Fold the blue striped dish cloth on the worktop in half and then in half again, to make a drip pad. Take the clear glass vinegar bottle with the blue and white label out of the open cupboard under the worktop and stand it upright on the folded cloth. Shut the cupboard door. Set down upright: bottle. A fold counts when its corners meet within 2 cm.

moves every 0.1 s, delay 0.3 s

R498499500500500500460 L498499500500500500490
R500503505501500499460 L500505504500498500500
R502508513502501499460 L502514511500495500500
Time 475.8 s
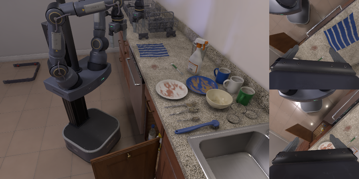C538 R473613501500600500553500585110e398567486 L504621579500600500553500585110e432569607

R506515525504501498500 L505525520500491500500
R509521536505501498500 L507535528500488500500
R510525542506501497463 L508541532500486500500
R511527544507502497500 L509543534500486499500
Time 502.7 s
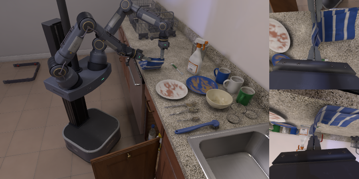C538 R526666547586546522466521592002e428583504 L547665551500598481488519597002e482586600

R486506519488489496500 L485506523497494499500
R485507521487488496500 L484507525497494500500
R485508522486488496500 L484508525497494500500
R485508522486487496500 L484508525497494500500
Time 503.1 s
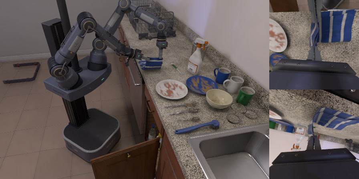C538 R522668553585545526457533584002e428583507 L543667558502598478483522596002e476583604

R485508522486487496500 L484507526497494500500
R486508520487488496500 L485507524497494500500
R487509520486488496500 L486508523497495500500
R489510517486488495500 L489510519497497499500
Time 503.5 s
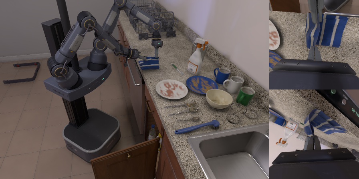C538 R516672563582546533445553564002e427584514 L537671570504596474474527593002e469580607

R492510515485489494500 L492512515497498499500
R494511513486490494500 L494512511
R494512513485490493500 L495513510498500500500
R495512511485490493500 L495513510e502506509
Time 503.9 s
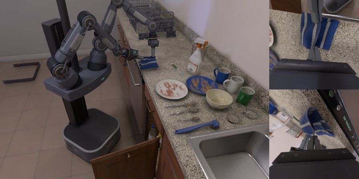C538 R512676571580548536440569541002e425586521 L533676577506595470470531590002e464578610

R495511511486490493500 L496513510498500499500
R495511512486490493500 L496512510498500499500
R495511511487491493500 L496512508498500499500
R495509509489493494500 L496510507
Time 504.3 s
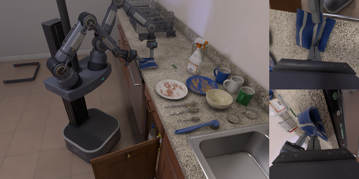C538 R510681575579548538443579520002e424590529 L531681581506594468470533590002e465580613

R496506506492495496500 L497506505499499499500
R497503503495497498500 L498502503
hold
hold
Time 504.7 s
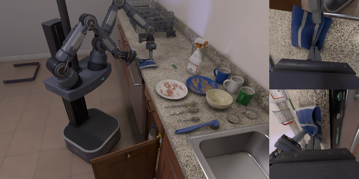C538 R509685579579547539448586501002e422593537 L530686584507594466471535589002e466581615

R499497500 L501502500
R500496500 L502504501
R500496502 L502504501
R500497503 L501503500
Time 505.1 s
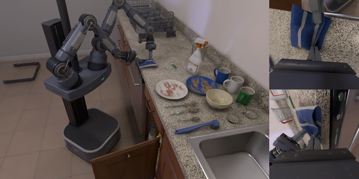C538 R509685579579547538449586499002e422593537 L530687585507594466470535589002e466582615

R499498506 L500502500500500500500
R498499508
R497501509
R496503507
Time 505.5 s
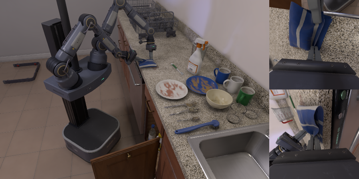C538 R510685581579547538449586499002e422593538 L531688585507594465471535589002e467583615

R497502504
hold
hold
hold
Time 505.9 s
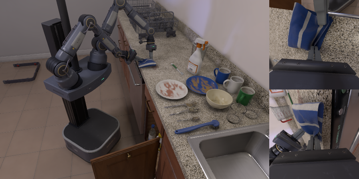C538 R510686583579547538449586499002e421595541 L531688585506594465471535589002e467583615

R497500501
R497502501
R497503500 L500502500
R498502500
R500501500 L502501500
R503501500 L505501501
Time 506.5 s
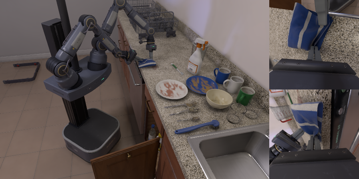C538 R510686584579547538449586500002e421596541 L531688585506594465471535589002e468583615

R506501500 L508502501
R508501500 L509501502
R508501500 L510501502
R508501499 L510501502
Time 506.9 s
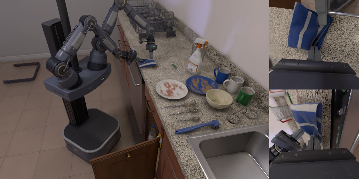C538 R511687584579547538449586500002e422596541 L532688585506594465471535589002e469584616

R506501499 L508501501
R503501499 L505501500
R501501499 L502501500
hold
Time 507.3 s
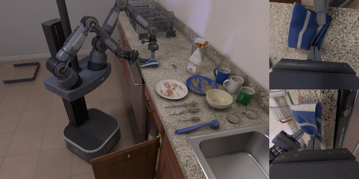C538 R515687584579547539449586500002e425598540 L536688586506594465471535589002e471586616

hold
hold
R498498500 L499498500
R498496500500500500512 L499495500500500499518
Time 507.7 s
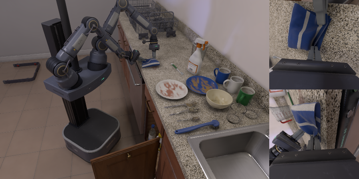C538 R516687584579547539449586500002e425598540 L537688586506594465471535589002e471586616

R498494500 L500494499
R498494499 L499494499
R499494499 L498496501
R498496498 L497499503
R491496496 L497500505
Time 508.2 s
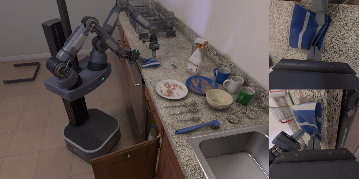C538 R516685584579547539449586500002e424597539 L538687586507594465471535589017e470585616

R484495492 L496501507
R480494491 L496502507
R481495491 L496504506
R488497495 L497504504
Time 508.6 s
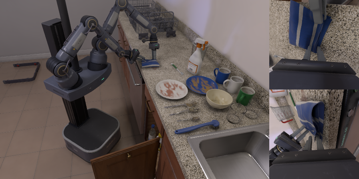C538 R514684583579547539449586500014e422594538 L537686588507593465471535589020e470585616

L498502503
L499498502
L498493501
L498484501
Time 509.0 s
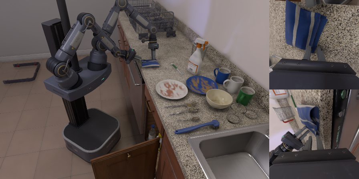C538 R508682580579547539449586500014e419591537 L536688590507593465471535589020e470585617

R498499499 L498477501
L498473502
L498473502
L499478501
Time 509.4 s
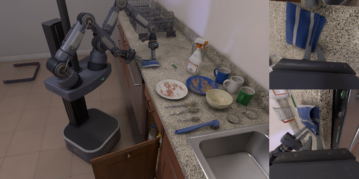C538 R508682580579547539449586500014e419591537 L536684591507594465471535589020e467583616

L499486500
L499494499
L499497500
hold
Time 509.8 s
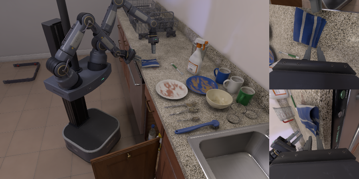C538 R508682580579547539449586500014e419591537 L536674592507594465471535589020e463580614

L498499500
R499499499 L498499498501500500480
R500496494497502500500 L500500490503501501500
R501492488494504500500 L501501480507503502500
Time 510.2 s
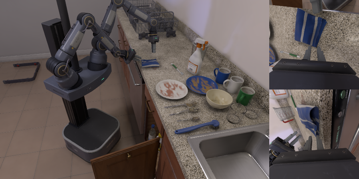C538 R508682580579547539449586500014e419591537 L536674592507594465471535589020e463580614

R502487481490507499500 L502502467511506503500
R505484474488509499500 L503502458514508504500
R515483470489507499500 L504502453516509504500
R526486469493505499500 L504503454515508503500
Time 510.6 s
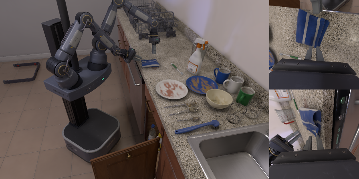C538 R509680575581550530449586495014e414590541 L537674584503596474474526593000e467580611

R528495472496503499500 L504507461513506503500
R521505481 L502512473509505502500e525513485
R510512492 L500515487505503501500
R502515499e513508498 L499517497
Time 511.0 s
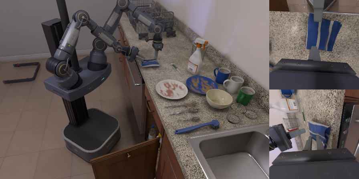C538 R518675563584552518450586489014e412591543 L539676566496600495484504599000e479584602

R498514502e509508501 L498517502
R498513502e507508503 L498516502
R498512503e505508505 L498513502
R498511502e504508505 L498512502
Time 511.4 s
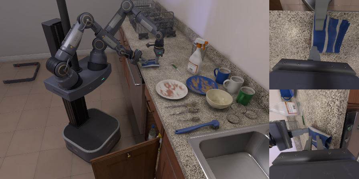C538 R521681562584552518450586489014e418594541 L539684563494600500487500599000e484588600

R498506501e502505503 L498508501
Re501502501
hold
hold
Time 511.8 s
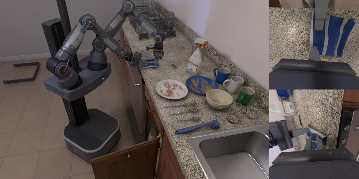C538 R521685562584551518450586489014e420597543 L539689564495600499487500599000e486590600

R499496500 L499496500
R498491501 L498491500
R498486502 L498485501
R497483503 L498481503
R495481501 L499477503
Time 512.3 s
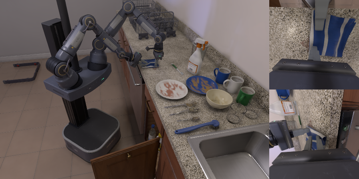C538 R521684563584552518450586489014e419596543 L539688564494600499487500599000e485589601

R490479499 L498476502
R480481496 L498477501
R474484495 L498481500
R481491496 L499489499
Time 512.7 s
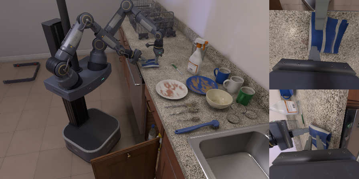C538 R519676563584552518450586489014e414591542 L539679565495600499487500599000e481586601

hold
L499499500
hold
R498499498 L498498500500500500540
